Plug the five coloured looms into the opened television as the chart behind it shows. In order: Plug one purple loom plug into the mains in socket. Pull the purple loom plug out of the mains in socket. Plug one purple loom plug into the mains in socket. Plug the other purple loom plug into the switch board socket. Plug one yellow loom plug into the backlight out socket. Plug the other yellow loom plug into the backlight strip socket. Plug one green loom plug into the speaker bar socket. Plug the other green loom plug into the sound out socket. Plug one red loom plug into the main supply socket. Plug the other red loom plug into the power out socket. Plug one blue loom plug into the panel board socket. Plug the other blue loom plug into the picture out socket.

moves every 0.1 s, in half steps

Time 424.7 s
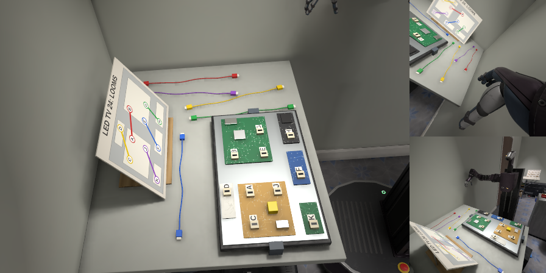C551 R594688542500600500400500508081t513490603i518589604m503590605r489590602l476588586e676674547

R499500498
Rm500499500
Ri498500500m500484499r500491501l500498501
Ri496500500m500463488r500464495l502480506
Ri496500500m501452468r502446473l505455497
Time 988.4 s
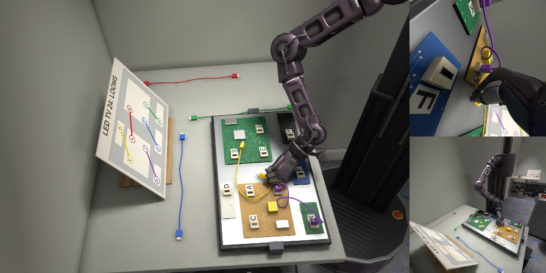C551 R536747406445580524460500408000t513534606i514546606m506537563r492534555l482533550e551670468

Rt500509497i501492497m500500499
Rt501516495i502486495m500500497r500500498l500500499
Rt502523491i504478490l500500498
Rt502523491i504477490m500500497r500500497
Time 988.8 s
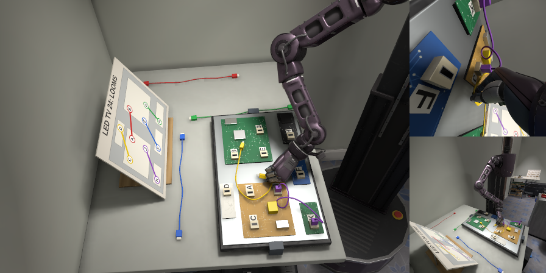C551 R536747406445580524460500408000t512535606i514545606m506537560r492534554l482533548e551670468

Rm500500497l500500498
Rr500500498l501500498
Rm500500497r500500498
Rr500500498l500500498
Rm500500497r500500498l500500498
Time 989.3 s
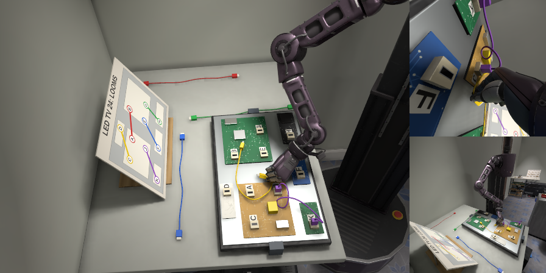C551 R536747406445580524460500408000t513535606i514545606m506537556r492534551l482533546e551670468

Rr500500498
Rm500500498r500500498l500501498
R500494500m500501498r500501498
R500488500
R502478499l500501499
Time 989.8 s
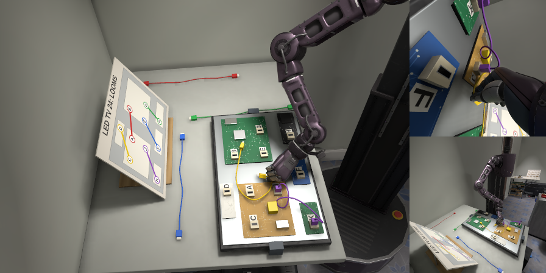C551 R536746406445580524460500408000t513535606i514545606m506538553r492535548l482534543e551670468

R502472499r499501499
R502474499
R500480500
Rr500501499
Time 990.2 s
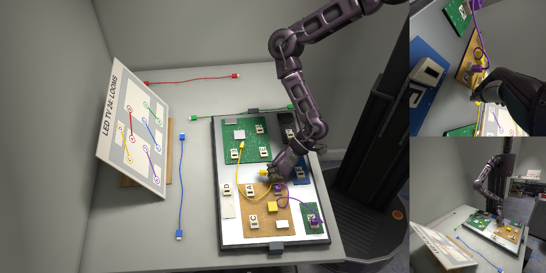C551 R536741406445580524460500408000t513535606i514545606m506538553r491536547l482535543e549668470

R502496499
hold
hold
hold
R502492501
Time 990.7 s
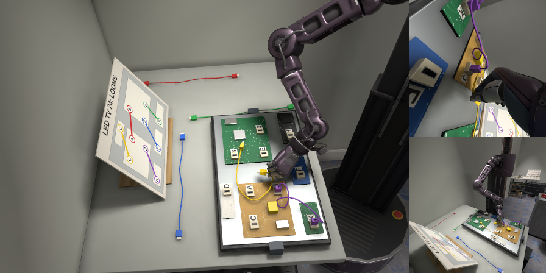C551 R536741406445580524460500408000t513535606i514545606m506538553r491536547l482535543e549667470

R500482500
R499464498499500498500
R497450495497500495500e478468510
R495436490493500488500e473456515
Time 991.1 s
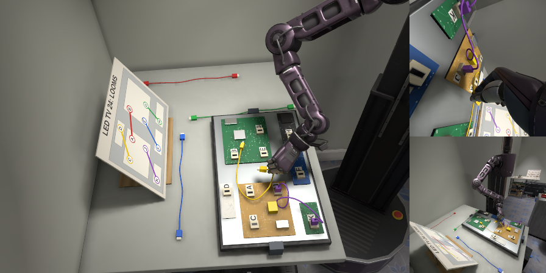C551 R535734406446581523460500408000t513535606i514545606m506538553r491536547l482535543e547664471

R489430482491498481500e471448519
R482428476487500473500
R480430471485502466500
R481436467484506464500
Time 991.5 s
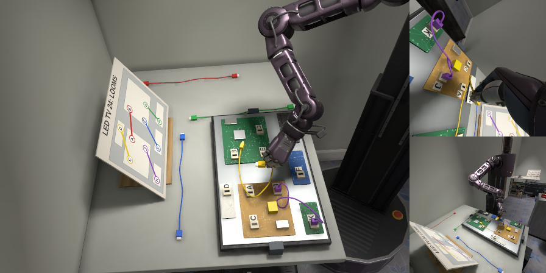C551 R533721401462591516460500408000t513535606i514545606m506538553r491536547l482535543e541653475

R482438463484508464500
R484446462486512464500
R487452461488518465500
R489462459488520465500
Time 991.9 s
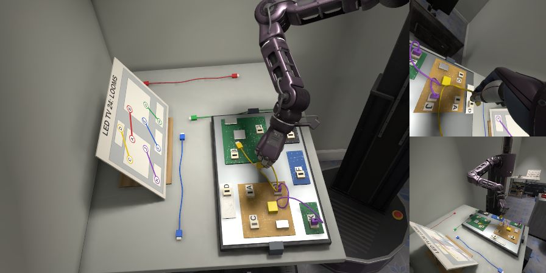C551 R530709393487599509452502412000t513535606i514545606m506538553r491536547l482535543e539647475

R489470461489520467500
R486480462491522468500
R486486462491522468500
R486496462489522467500
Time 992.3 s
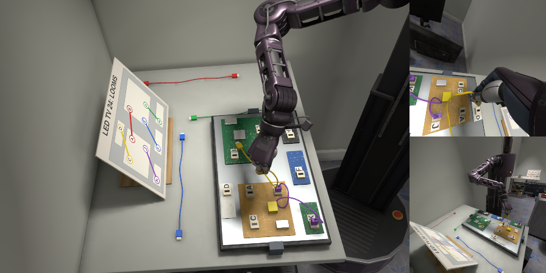C551 R528705385512599502440509420000t513535606i514544606m506538553r491536547l482535543e538646470

R483502466487522467500
R483508468487520467500
R483512468486520469500
R482520470486520469500
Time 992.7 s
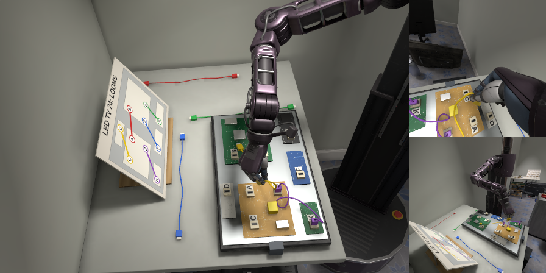C551 R524706378534593490432517429000t513535606i514544606m506538553r491536547l482535543e538649464

R484526470484522470500e508518475
R485534473481522471500
R487540473480524475500
R491546474478524477500
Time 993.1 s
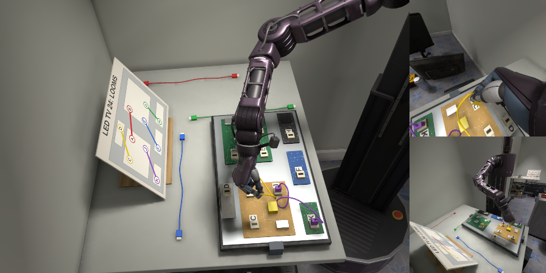C551 R521713371550582472426524437000t513535606i514544606m506538553r491536547l482535543e541654459

R493550475477524480500
R496554480477522485500
R499556483480520490500
R499554489485514493500
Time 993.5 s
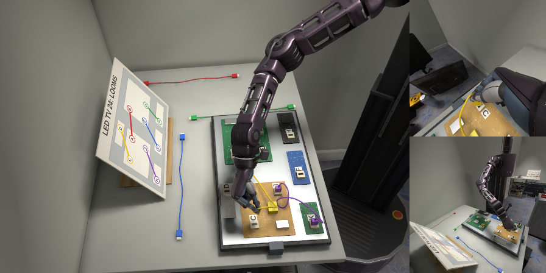C551 R520723366554569452420525445000t513535606i514544606m506538553r491536547l482535543e547664454

R500548494490508497500
R503536497
R504524499498502499500
hold
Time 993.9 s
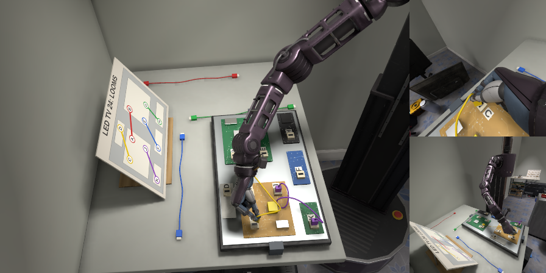C551 R520731365553566447418524447000t513535606i514544606m506538553r491536547l482535543e552669449

hold
hold
hold
hold
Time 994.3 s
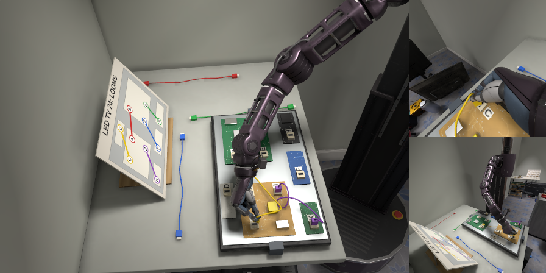C551 R520732365553566447418524447000t513535606i514544606m506538553r491536547l482535543e552670449

hold
hold
hold
hold
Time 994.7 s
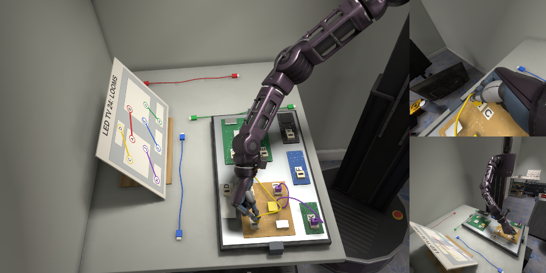C551 R520732365553566447418524447000t513535606i514544606m506538553r491536547l482535543e552670449

R502500501499506502500
R501502502494512505500
R502506507489520507500
R503508509486526511500
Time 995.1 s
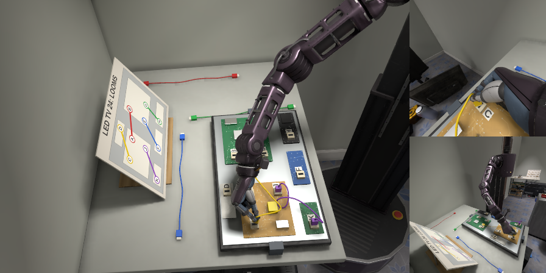C551 R519733365547565441414520453000t513535606i514544606m506538553r491536547l482535543e552671452

R504508507487524509500
R503502503489518507500
hold
hold
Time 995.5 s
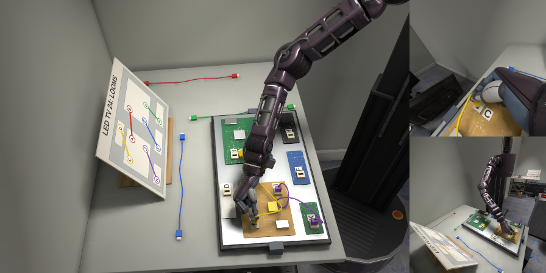C551 R519734366535563431408512464000t513535606i514544606m506538553r491536547l482535543e553672456

R504498499
hold
hold
hold
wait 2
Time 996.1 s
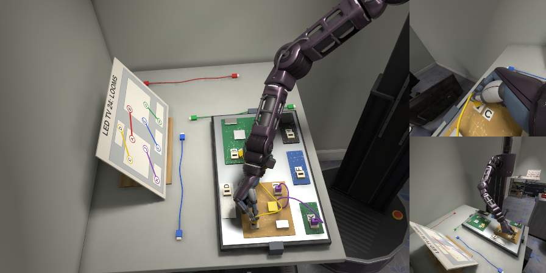C551 R519734366536563431408512464000t513535606i514544606m506538553r491536547l482535543e553672456

R506498502
hold
hold
hold
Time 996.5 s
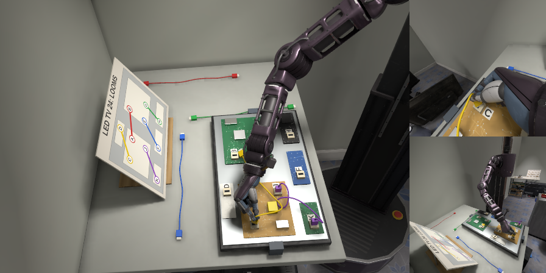C551 R519734366536563431408512464000t513535606i514544606m506538553r491536547l482535543e553673457

R507500498495498503500
R506502500492500506500
R501506502494500507500e505504497
R501510502495500503500e515516498
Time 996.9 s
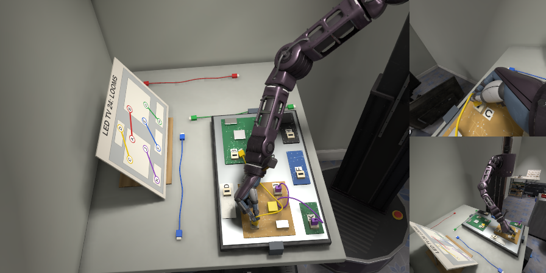C551 R519735366534561429407508463000t513535606i514544606m506538553r491536547l482535543e553673456

R504508501e516516496
R504508501
R504506501
hold
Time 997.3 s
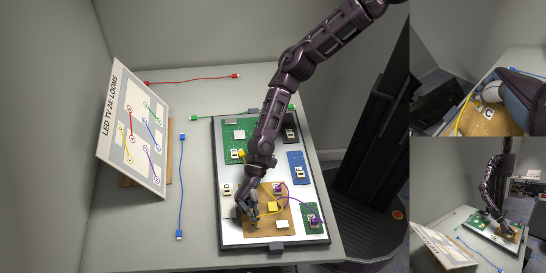C551 R519735366534560428407507463000t513535606i515544606m506538553r491536547l482535543e556675456

hold
hold
hold
hold
Re510510501
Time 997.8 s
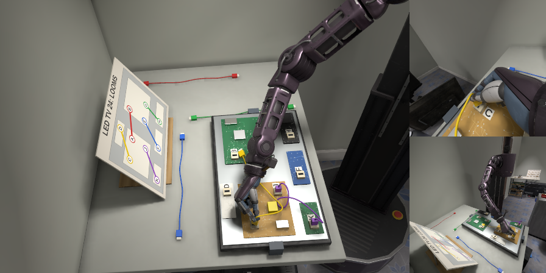C551 R519735366534560428407507463000t513535606i515544606m506538553r491536547l482535543e556675456

hold
Re518518501
R504506501504502501500e518518503
R506506500504508501500e513512506
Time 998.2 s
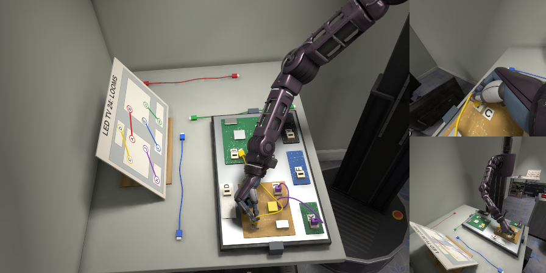C551 R519735366533561428407507464000t513535606i515544606m506538553r491536547l482535543e558678456

R509504498506512502500
R509504497508518502500
R507504498511526503500
R506504502513532504500
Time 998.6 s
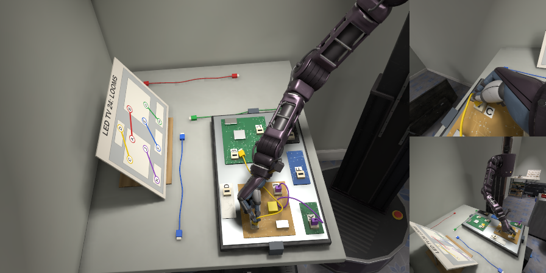C551 R520735365522565427403507478000t513535606i515544606m506538553r491536547l482535543e568685456

R505504504515538505500
R503504503517540505500e583534454
R503504503517540505500e571522452
R506504502517540505500e556510454
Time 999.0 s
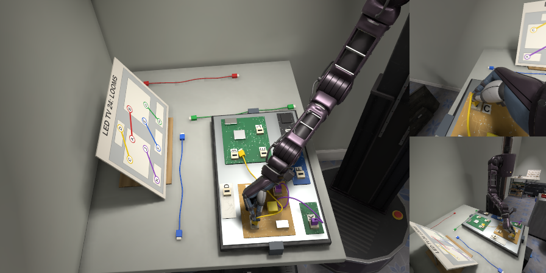C551 R520735366501573431400505504000t513535606i515544606m506538553r491536547l482535543e584692448

R506504502517542505500e540502458
R504504501515540505500e524498463
R502504499511532505500e511496472
R501502498509520505500
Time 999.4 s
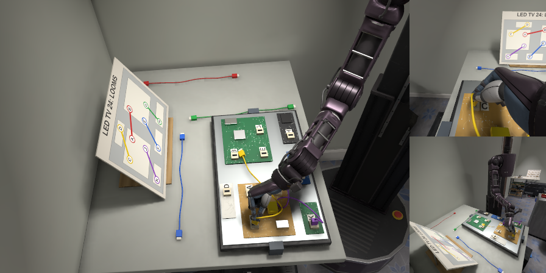C551 R521735366483578440404500527000t513535606i515544606m506538553r491536547l482535543e590692441

R499504502506510502500
R499504502
hold
hold
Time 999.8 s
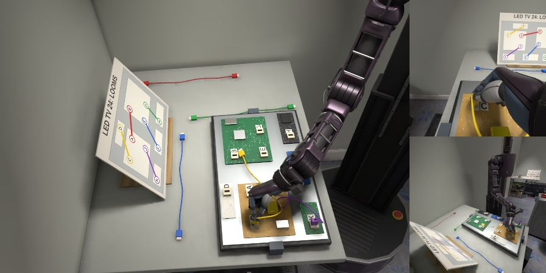C551 R521735366482579441404500529000t513535606i515544606m506538553r491536547l482535543e590692439

hold
Re490498505
R498506501
Re485498508
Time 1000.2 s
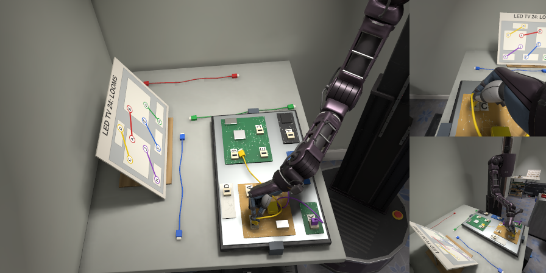C551 R520735366482579441404500529000t513535606i515544606m506538553r491536547l482535543e589692440

hold
R497506503e486498506
Re486498506
R498506501
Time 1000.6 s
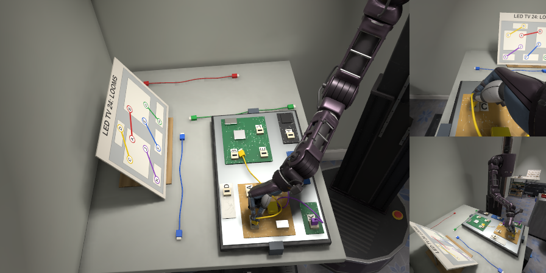C551 R520735366482579441404500529000t513535606i515544606m506538553r491536547l482535543e587691441

R498506501
hold
hold
hold
R501500498500500500500
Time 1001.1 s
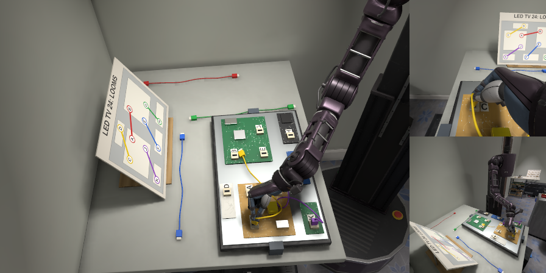C551 R520735366482579441404500529000t513535606i515544606m506538553r491536547l482535543e586691442

hold
R500502500
hold
hold
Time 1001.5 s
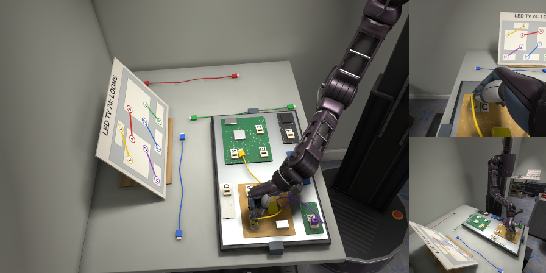C551 R520735366482579441404500529000t513535606i515544606m506538553r491536547l482535543e586691442

R502500499500500500500
hold
R500500500
hold
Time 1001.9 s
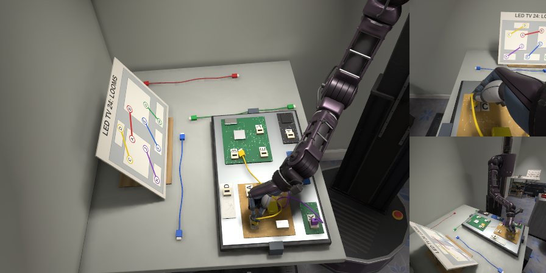C551 R520735365483579441404501529000t513535606i515544606m506538553r491536547l482535543e586691442

hold
R499504502502502501500t501517494i502484493m500499502r500500501l500500501
R498508506501504502500t501503498i500496498m500499506r500498505l501498503e493498502
R498508506t500493499i498506499l501498506
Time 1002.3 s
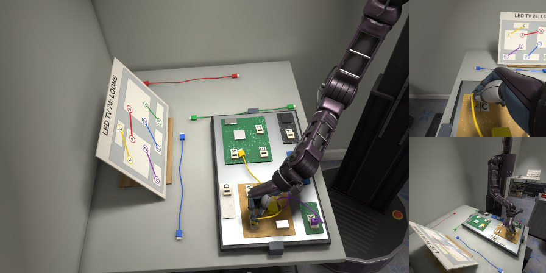C551 R520735366482579441404500529000t513535606i515545606m506537555r492536548l482535544e586691442

Rt500490499i498508499m500500505r500498507l500499504
Rt500490498i498510499m500500505l500500502
Rt500491499i498511501m500500502l500500501
Rt500493499i498511502m500500502l500499502
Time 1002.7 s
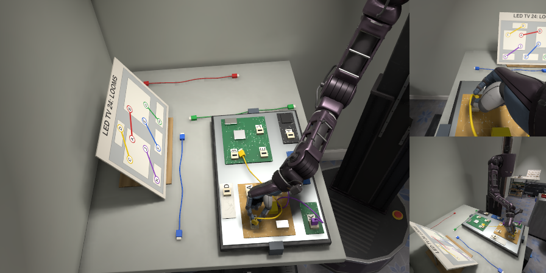C551 R520735366481579441405500530004t513527603i514549603m506537561r492534555l482533548e586691442

Ri498509502
hold
R499506502t500498501e491498503
Rt500496501i499505501
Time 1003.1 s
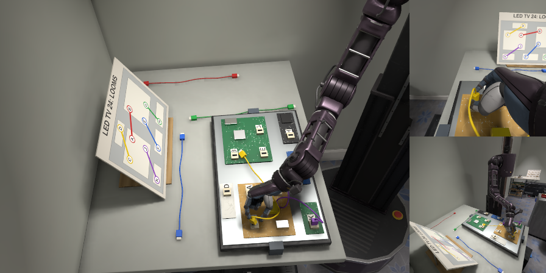C551 R520736366481579441405500530012t513523603i512557605m506537562r492534555l482532550e585691442

Rt501506500i501493499m500500499r500500499
Rt501514497i502485496m500500497r500500497l501501498
Rt500502501i500496500m499500501r500500501l501500501
Rt500499500i500499500m499500501r500500501l501500501
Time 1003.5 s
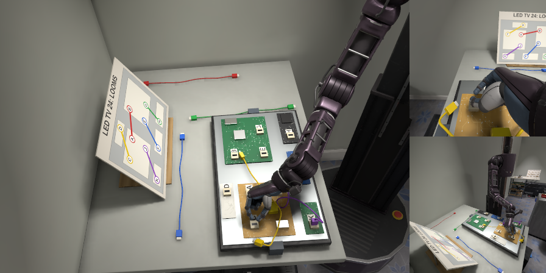C551 R520736366481579442405500530000t513531603i514548603m506537560r492534554l482533549e584691443

Rt500503499i500496499m499500500r500501500l500501500
Rt500500501i500499500m500500501r500500501l500501500
Rt500507498i501494498m500500499r500500499l500500499
Rt499496502i499505502m500500501r500500501l500499501
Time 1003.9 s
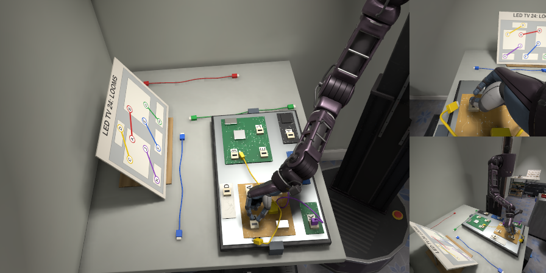C551 R520736366481579441405499530000t513530603i514548604m505537562r492534555l482533549e584691443

hold
Rr500500501l500500501
hold
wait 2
R500500500
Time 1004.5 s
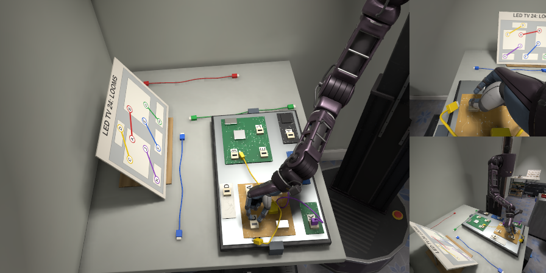C551 R519736366481579441405499530006t512526605i513552605m505537562r492534556l482533550e584691443

hold
hold
hold
R502494499t501497500i500503500
R502488499502500501500e489498507
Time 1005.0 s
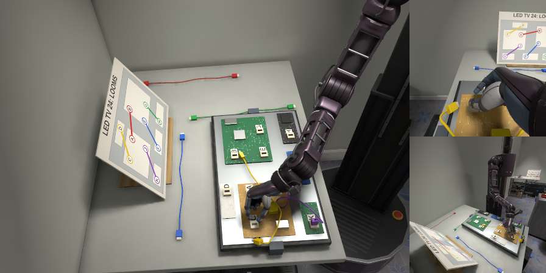C551 R519736366481579441405499530006t512526605i513552605m505537562r492534556l482533550e584691443

R503482497505496506500i500503500e483496509
R502476492508492509500t500499500e481496509
R504472487514486510500
R506470481519478512500
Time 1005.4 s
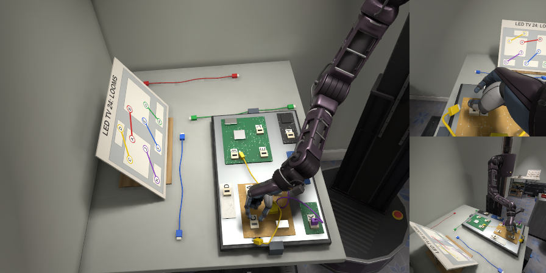C551 R519732365480581445403493525010t513523605i513555605m505537562r492534556l482533550e581690444

R507474477524472511500
R508482475527468508500
R509490476528466504500
R511494476529464502500
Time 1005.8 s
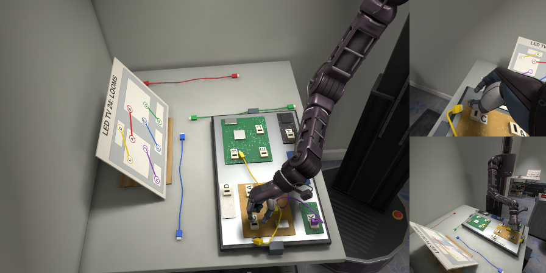C551 R521728360487590459401484498010t513523605i513555605m505537562r492534556l482533550e574686442

R513498477531464501500
R513500479530466503500
R513500479530466505500
R512500481529466509500
